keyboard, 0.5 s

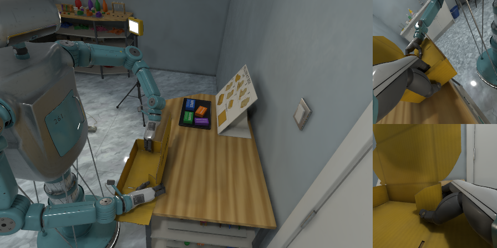R -63 809 580, 29 54 79, 94 -33 -12, 42, tips 32 22 122, 21 80 125, 5 79 125. L -112 792 800, 0 100 -1, 8 1 100, 5, tips 16 -42 121, 20 -61 124, 4 -63 123. Base. Camera 818, 6 62 78, 100 -9 0

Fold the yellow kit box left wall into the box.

R> z6 L> r1 x5 thumb 0 -6 -2 index -1 5 -1 middle 0 5 0
